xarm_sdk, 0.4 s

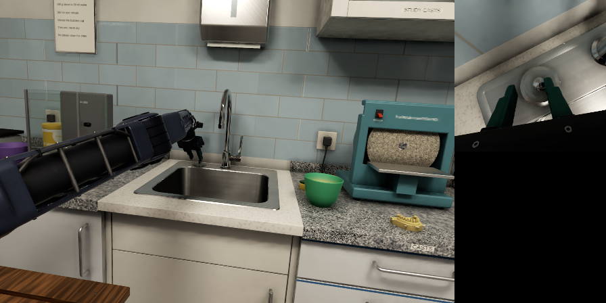R 237 1070 212, 16 58 -80, 97 -26 0, 40. Camera 564 -221 499, -14 97 -19, 99 15 6
arm.set_servo_cartesian([237.1, 1069.8, 211.6, 179.9, -37.0, 74.8])
arm.set_gripper_position(310)

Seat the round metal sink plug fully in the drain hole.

arm.set_servo_cartesian([237.6, 1074.6, 200.0, 179.7, -37.1, 74.8])
arm.set_gripper_position(1)
